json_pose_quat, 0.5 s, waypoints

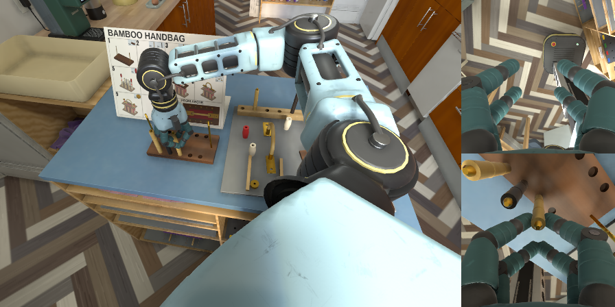R 460 -251 108, 1 1 -100, -28 -96 -1, 6, tips 19 -11 130, 19 12 130, -19 5 128, -19 -5 128. L 342 280 370, 0 0 -100, 0 -100 0, 40, tips 19 28 131, 19 -28 131, -19 -28 131, -19 28 131. Base. Head -51 54. Camera 99 -56 569, 37 -45 -81, -77 -63 0
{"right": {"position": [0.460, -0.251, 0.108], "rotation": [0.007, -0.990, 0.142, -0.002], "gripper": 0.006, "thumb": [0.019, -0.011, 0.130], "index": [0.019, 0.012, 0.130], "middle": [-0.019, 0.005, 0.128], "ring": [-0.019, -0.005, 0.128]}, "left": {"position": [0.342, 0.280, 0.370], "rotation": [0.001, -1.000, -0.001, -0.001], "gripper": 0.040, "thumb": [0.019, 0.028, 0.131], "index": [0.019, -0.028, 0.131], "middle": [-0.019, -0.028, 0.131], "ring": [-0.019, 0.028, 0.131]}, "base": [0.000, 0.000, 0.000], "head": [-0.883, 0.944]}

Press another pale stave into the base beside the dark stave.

{"right": {"position": [0.460, -0.250, 0.100], "rotation": [0.007, -0.990, 0.142, -0.001], "gripper": 0.000, "thumb": [0.019, 0.017, 0.113], "index": [0.018, -0.029, 0.099], "middle": [-0.019, -0.028, 0.101], "ring": [-0.019, 0.028, 0.101]}, "left": {"index": [0.019, -0.028, 0.132], "middle": [-0.019, -0.028, 0.132], "ring": [-0.019, 0.028, 0.132]}}
